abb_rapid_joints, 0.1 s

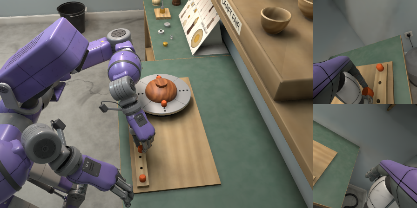R joints 44 119 23 127 108 -70 47, 406 -265 262, 0 0 -100, 100 0 0, 96, tips 15 -12 123, 21 106 124, 4 106 125, -13 107 122. L joints 128 43 -87 127 71 -65 45, 454 16 83, 0 0 -100, -72 70 0, 8, tips 15 -29 124, 15 -61 125, 7 -44 68, -10 -40 59. Torso joints 326. Base. Camera 564 -655 949, -6 72 -70, 100 9 0
T_ROB_R: MoveAbsJ [43.6,119.0,23.4,127.2,107.7,-70.0,46.5], vmax, fine, tool0;
T_ROB_R: g_MoveTo 96.0;
T_ROB_R: Set_thumb [14.9,-12.0,123.1];
T_ROB_R: Set_index [21.1,105.6,124.2];
T_ROB_R: Set_middle [3.9,106.3,125.3];
T_ROB_R: Set_ring [-12.6,106.7,121.6];
T_ROB_L: MoveAbsJ [127.7,42.7,-87.1,126.9,70.5,-65.2,45.4], vmax, fine, tool0;
T_ROB_L: g_MoveTo 8.1;
T_ROB_L: Set_thumb [14.8,-29.4,124.3];
T_ROB_L: Set_index [15.4,-61.0,125.3];
T_ROB_L: Set_middle [6.6,-44.0,67.7];
T_ROB_L: Set_ring [-9.8,-40.1,59.2];
Set_torso [325.6];
Set_base [0.0,0.0,0.0];

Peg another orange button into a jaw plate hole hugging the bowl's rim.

T_ROB_R: MoveAbsJ [43.5,118.8,23.2,127.5,107.3,-69.8,46.7], vmax, fine, tool0;
T_ROB_L: MoveAbsJ [128.1,55.0,-85.9,128.5,81.2,-60.8,26.9], vmax, fine, tool0;
T_ROB_L: g_MoveTo 0.0;
T_ROB_L: Set_thumb [16.0,-44.3,120.2];
T_ROB_L: Set_index [17.5,-47.3,120.4];
T_ROB_L: Set_middle [6.6,-43.9,65.4];
T_ROB_L: Set_ring [-9.8,-41.1,57.1];
Set_torso [328.1];
Set_base [0.0,-0.1,0.0];
